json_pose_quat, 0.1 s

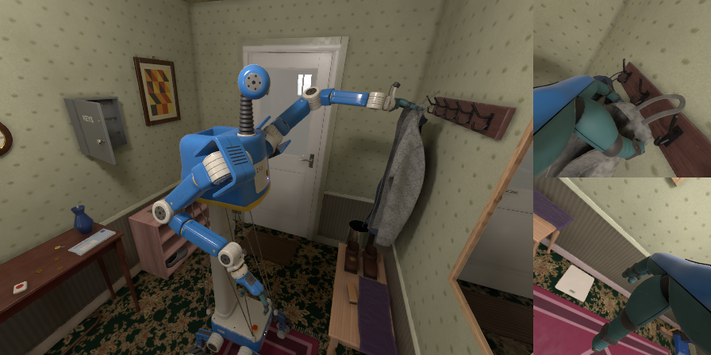R 209 -300 949, 0 -4 -100, 98 -19 0, 96, tips 15 -12 123, 21 106 124, 4 106 125. L 728 434 1656, 98 -1 -21, -1 -100 0, 64, tips 15 -8 124, 20 -87 125, 4 -88 125. Base. Camera 439 -826 1747, -32 86 -41, 93 36 3
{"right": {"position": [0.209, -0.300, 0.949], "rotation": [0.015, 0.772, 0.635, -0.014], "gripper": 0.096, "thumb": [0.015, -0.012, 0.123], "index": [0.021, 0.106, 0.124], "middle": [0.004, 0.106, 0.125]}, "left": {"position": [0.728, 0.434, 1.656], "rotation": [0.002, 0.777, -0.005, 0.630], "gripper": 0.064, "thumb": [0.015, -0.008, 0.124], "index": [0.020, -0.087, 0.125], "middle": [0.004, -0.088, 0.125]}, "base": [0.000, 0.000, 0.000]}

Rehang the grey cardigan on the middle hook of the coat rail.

{"right": {"position": [0.209, -0.300, 0.948], "rotation": [0.014, 0.772, 0.635, -0.014]}, "left": {"position": [0.737, 0.434, 1.657], "rotation": [0.001, 0.777, -0.006, 0.630], "gripper": 0.049, "thumb": [0.019, -0.036, 0.120], "index": [0.020, -0.067, 0.123], "middle": [0.004, -0.077, 0.123]}}
